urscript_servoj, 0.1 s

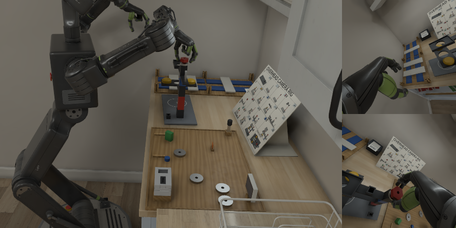R joints 119 8 -95 85 81 -99 95, 508 7 1190, 2 -4 -100, 92 -39 3, 42, tips 14 18 124, 24 75 126, 6 74 125, -10 43 56, -22 42 51. L joints 109 86 -60 123 87 -95 39, 372 379 1247, 17 2 -99, -98 -8 -17, 60, tips 15 -10 124, 24 -84 126, 6 -85 126, -10 -40 66, -21 -39 59. Torso joints 451. Base. Camera 5 -1378 1667, 28 84 -46, 96 -28 5
servoj([2.0838, 0.1387, -1.6551, 1.4898, 1.4076, -1.7227, 1.6650]) # right
rq_move(144) # right
set_thumb([0.014, 0.018, 0.124]) # right
set_index([0.024, 0.075, 0.126]) # right
set_middle([0.006, 0.074, 0.125]) # right
set_ring([-0.010, 0.043, 0.056]) # right
set_little([-0.022, 0.042, 0.051]) # right
servoj([1.8983, 1.5011, -1.0442, 2.1388, 1.5112, -1.6569, 0.6754]) # left
rq_move(96) # left
set_thumb([0.015, -0.010, 0.124]) # left
set_index([0.024, -0.084, 0.126]) # left
set_middle([0.006, -0.085, 0.126]) # left
set_ring([-0.010, -0.040, 0.066]) # left
set_little([-0.021, -0.039, 0.059]) # left
set_torso([0.451])
set_base([0.000, 0.000, 0.0000])

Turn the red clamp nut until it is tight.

servoj([2.0360, 0.2879, -1.5856, 1.6125, 1.3814, -1.5091, 1.2779]) # right
rq_move(124) # right
set_thumb([0.015, 0.014, 0.124]) # right
set_index([0.024, 0.079, 0.126]) # right
set_middle([0.006, 0.078, 0.125]) # right
set_ring([-0.010, 0.041, 0.060]) # right
set_little([-0.021, 0.040, 0.055]) # right
servoj([1.9001, 1.4983, -1.0429, 2.1397, 1.5115, -1.6603, 0.6778]) # left
rq_move(97) # left
set_index([0.024, -0.085, 0.126]) # left
set_base([0.000, 0.000, -0.0002])
